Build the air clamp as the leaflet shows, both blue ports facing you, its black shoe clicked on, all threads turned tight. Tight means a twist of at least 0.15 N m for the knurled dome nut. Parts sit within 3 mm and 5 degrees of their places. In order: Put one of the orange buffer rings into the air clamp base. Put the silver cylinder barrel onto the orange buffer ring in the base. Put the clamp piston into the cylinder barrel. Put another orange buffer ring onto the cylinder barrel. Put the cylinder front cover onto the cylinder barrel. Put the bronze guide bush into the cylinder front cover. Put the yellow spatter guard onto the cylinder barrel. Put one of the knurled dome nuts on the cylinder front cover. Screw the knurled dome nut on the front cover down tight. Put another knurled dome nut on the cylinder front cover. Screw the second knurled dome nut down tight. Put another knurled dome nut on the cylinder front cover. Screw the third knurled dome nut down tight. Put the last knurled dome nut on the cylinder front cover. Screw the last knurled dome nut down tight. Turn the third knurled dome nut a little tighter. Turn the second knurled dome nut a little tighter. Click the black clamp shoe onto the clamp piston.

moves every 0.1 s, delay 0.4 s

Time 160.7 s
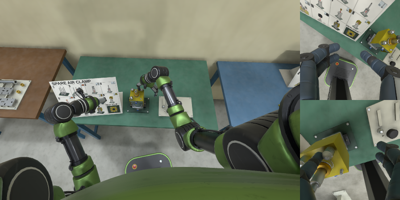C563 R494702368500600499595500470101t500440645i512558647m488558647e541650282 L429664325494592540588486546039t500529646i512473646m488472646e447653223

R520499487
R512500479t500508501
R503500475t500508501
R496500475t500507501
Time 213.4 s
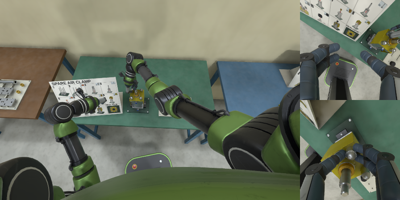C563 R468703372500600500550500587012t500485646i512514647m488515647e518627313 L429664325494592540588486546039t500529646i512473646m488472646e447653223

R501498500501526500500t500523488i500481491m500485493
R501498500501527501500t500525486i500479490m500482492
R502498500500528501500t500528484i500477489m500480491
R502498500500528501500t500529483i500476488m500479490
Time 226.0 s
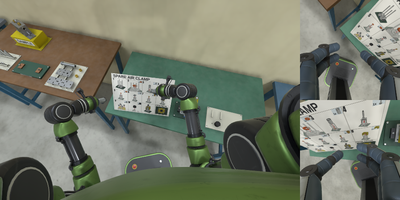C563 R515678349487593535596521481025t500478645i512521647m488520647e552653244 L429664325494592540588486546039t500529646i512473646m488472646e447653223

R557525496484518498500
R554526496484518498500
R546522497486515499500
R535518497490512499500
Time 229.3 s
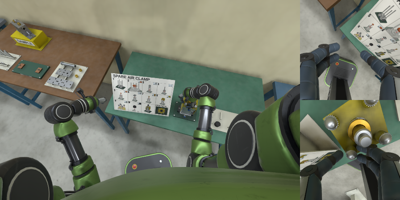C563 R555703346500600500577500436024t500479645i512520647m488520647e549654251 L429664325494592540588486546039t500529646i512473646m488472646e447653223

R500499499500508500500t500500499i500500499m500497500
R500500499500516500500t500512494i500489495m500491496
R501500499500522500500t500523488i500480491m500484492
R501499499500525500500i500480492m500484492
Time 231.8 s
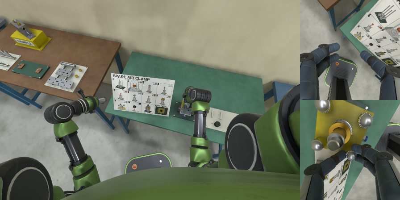C563 R556702346500600500515500401011t500484645i512511647m488515647e548653244 L429664325494592540588486546039t500529646i512473646m488472646e446653223

Ri500502500
R501498499t500496500i500504500m500505499
R501488498t500490500i500509501m500510500
R501475498i500508500
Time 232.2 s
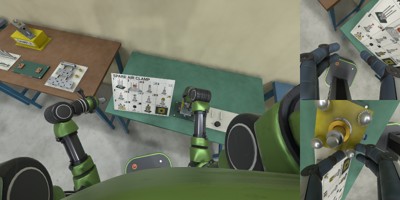C563 R556702346500600499515499401023t500479645i512519646m488519647e549653244 L429664325494592540588486546039t500529646i512473646m488472646e447653223

R506457497501501500500i500506500
R514447495501502500500m500503500
R531453489503504499500
R547468483504506499500
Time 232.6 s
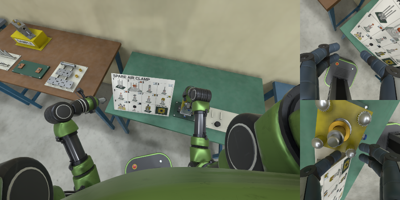C563 R556701346500600499515499401037t500472646i512527647m488526647e548653244 L429664325494592540588486546039t500529646i512473646m488472646e447653223

R559490478504507499500
R564506477504508498500
R565520477503508498500
R563529477502508498500
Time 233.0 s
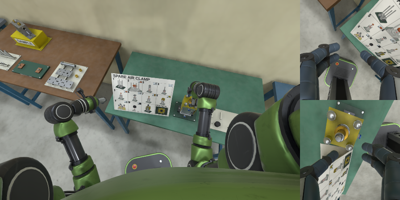C563 R561686345500600502513502401044t500469646i512531647m488530647e548653245 L429664325494592540588486546039t500529646i512473646m488472646e447653223

R561537478500507498500
R558542480499507499500
R556546481498506499500
R553549482498506500500
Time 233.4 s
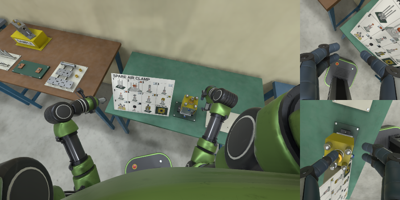C563 R580688339502600506505506400044t500469646i512531647m488531647e544653243 L429664325494592540588486546039t500529646i512473646m488472646e447653224

R550552482498506501500
R548554483497506501500
R545556483497506501500
R542555485497505501500
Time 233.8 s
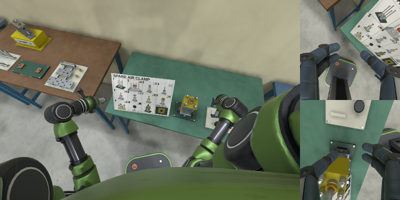C563 R598701333502600505498505400044t500469646i512531647m488531647e542653246 L429664325494592540588486546039t500529646i512473646m488472646e447653223

R532550488498504501500
R521542492
R510528495
hold
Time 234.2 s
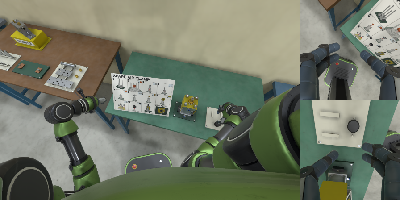C563 R613718328501600501491501400044t500469646i512531647m488531647e545654253 L429664325494592540588486546039t500529646i512473646m488472646e447653223

hold
hold
hold
hold
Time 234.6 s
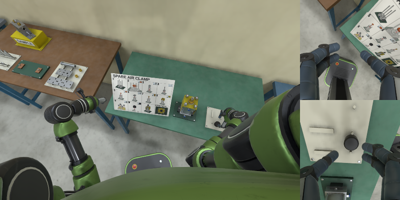C563 R619730325499600500489500401044t500469646i512531647m488531647e551654257 L429664325494592540588486546039t500529646i512473646m488472646e446653223

R500507499
R500515498
R500522498
R500525498
R500524498
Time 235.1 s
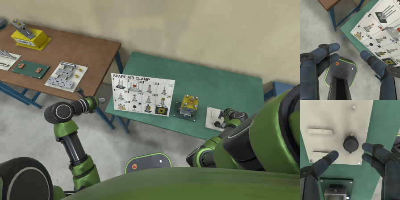C563 R620731325500600500489500401044t500469646i512531647m488531647e551654258 L429664325494592540588486546039t500529646i512473646m488472646e447653223

R499521498
hold
R500507499
R500502499
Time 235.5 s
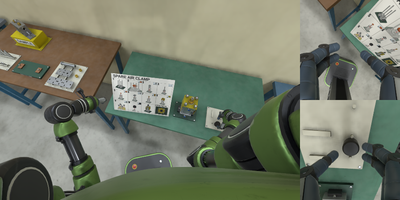C563 R620737325500600500489500401044t500469646i512531647m488531647e553654259 L429664325494592540588486546039t500529646i512473646m488472646e447653223

hold
hold
Rt500505500i500496500m500495500
Rt500506500i500495500m500494500
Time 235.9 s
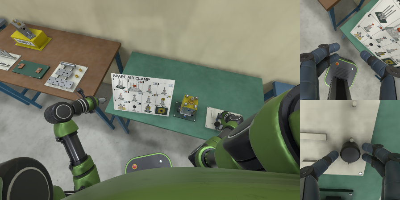C563 R620742325500600500489500401044t500469646i512531647m488531647e554654259 L429664325494592540588486546039t500529646i512473646m488472646e447653223

Rt500506500i500495500
Rt500506500i500495500m500494500
Rt500506500i500495500m500494500
Rt500502500i500499500m500499500
Rt500513495i500491497m500491496
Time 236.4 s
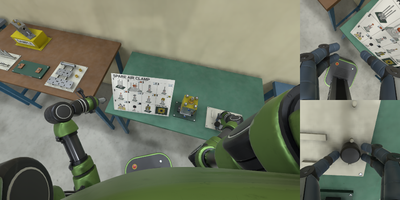C563 R620742325500600500489500401038t500473646i512528647m488527647e554654260 L429664325494592540588486546039t500529646i512473646m488472646e447653223

Rt500524489i500482494m500481493
Rt500531484i500475491m500475490
R500497500i500475490
R499487500t500527486m500475490
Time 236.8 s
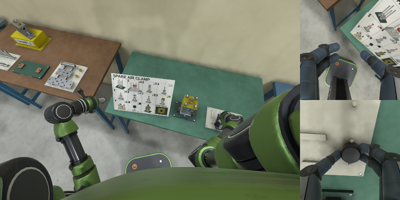C563 R620742325500600500489500401032t500476646i512525647m488524647e554654260 L429664325494592540588486546039t500529646i512473646m488472646e447653223

R496474501500499500500t500527487i500474490
R488458505500496499500
R478446509501492499500
R468441514502489498500
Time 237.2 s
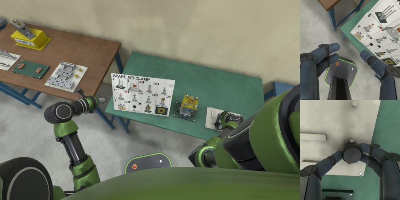C563 R620742325500600500489500401028t500480644i512525647m488524646e554654260 L429664325494592540588486546039t500529646i512473646m488472646e447653223

R461439517502486498500
R457441519502485498500
R455442520502484499500
R454444521502484500500
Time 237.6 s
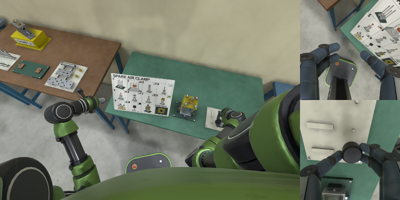C563 R616730327501600500493500400028t500479644i512525647m488524646e550654257 L429664325494592540588486546039t500529646i512473646m488472646e446653223

R453445522501483500500
R451447522500482501500
R449449523500482501500
R448450525499481502500
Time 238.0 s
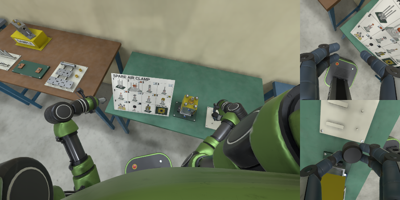C563 R603712333503600503509503400028t500479644i512525647m488524646e545654251 L429664325494592540588486546039t500529646i512473646m488472646e447653223

R446453526498481502500
R445455526496480502500
R446461526495480501500
R455477521496483501500t500526488m500474490
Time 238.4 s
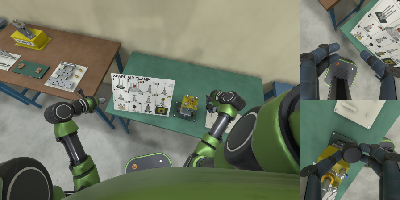C563 R588696340503600504527503404028t500479644i512525647m488524646e545654250 L429664325494592540588486546039t500529646i512473646m488472646e447653223

R467494516497488501500
R481503508
R491504504
hold
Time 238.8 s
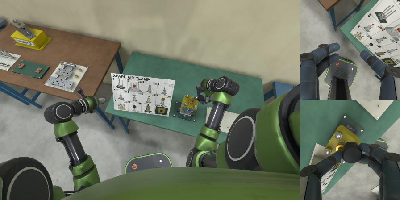C563 R572682348502600500546499411028t500479644i512525647m488524646e549654255 L429664325494592540588486546039t500529646i512473646m488472646e447653223

hold
hold
hold
R498504500498500499500
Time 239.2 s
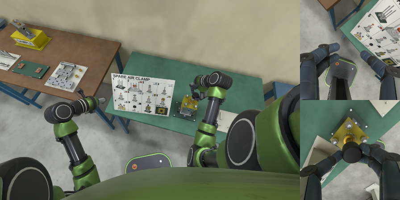C563 R566683351501600498553498415028t500479644i512525647m488524646e551654259 L429664325494592540588486546039t500529646i512473646m488472646e447653223

R497508501495500497500
R496511501495500496500
R497513500496500497500
R498513500t500526489i500473489
R499512499
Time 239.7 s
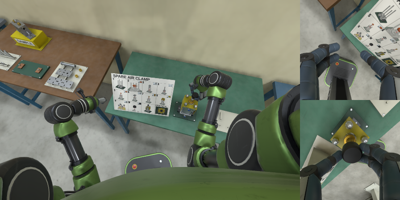C563 R565683352501600497553497415028t500479644i512525647m488524646e551654259 L429664325494592540588486546039t500529646i512473646m488472646e447653223

R500512499
R500511499
R500512499
R500513498
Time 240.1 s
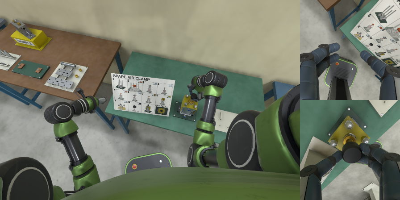C563 R565687352504600493553492416028t500479644i512525646m488523646e551654261 L429664325494592540588486546039t500529646i512473646m488472646e447653223

R500516498
R500518498t500528486i500476491m500476491
R501517499
R501515499
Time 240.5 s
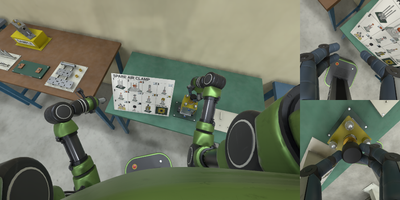C563 R565690353504600493553492416027t500479644i512525646m488523646e551654261 L429664325494592540588486546039t500529646i512473646m488472646e447653224

hold
hold
R502503499
R502495499
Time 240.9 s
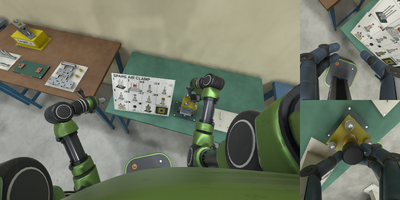C563 R565692353505600493553492416025t500481643i512527646m488521645e551654261 L429664326494592540588485546039t500529646i512473646m488472646e447653224

R502487499
R502480500
R502474500
R501471499
R501477499
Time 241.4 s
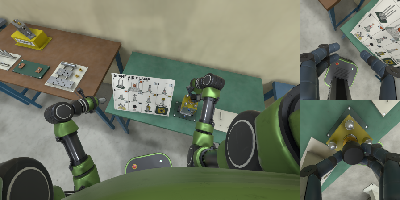C563 R565692353505600493553492416025t500482642i512527646m488521645e551654260 L429664325494592540588485546039t500529646i512473646m488472646e447653224

hold
hold
hold
hold
